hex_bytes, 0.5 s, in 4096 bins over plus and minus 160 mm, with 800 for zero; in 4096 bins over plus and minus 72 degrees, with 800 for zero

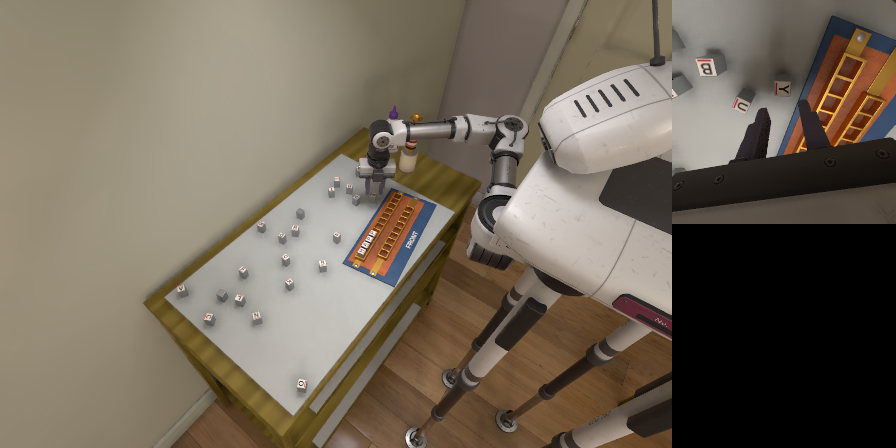R 136 885 901, 0 100 -1, 100 0 3, 33. Base. Camera 967, 1 76 65, 100 -1 0

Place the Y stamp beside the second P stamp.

8B580888E80280198DB20800800800
